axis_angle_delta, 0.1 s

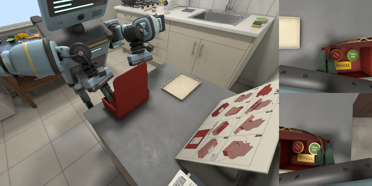R 558 -99 146, 41 11 -91, 27 -96 0, 2. L 557 108 144, 41 -10 -91, -22 -97 1, 2. Base. Camera 928 -247 532, -55 46 -70, 68 73 -5

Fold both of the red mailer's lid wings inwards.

right position: 0.0 0.6 0.0; rotation: 0.05 0.03 -1.00 8.5; gripper: 0.0
left position: 0.0 -0.7 0.0; rotation: 0.05 0.03 1.00 8.5; gripper: 0.0
base: 0.0 0.0 0.0
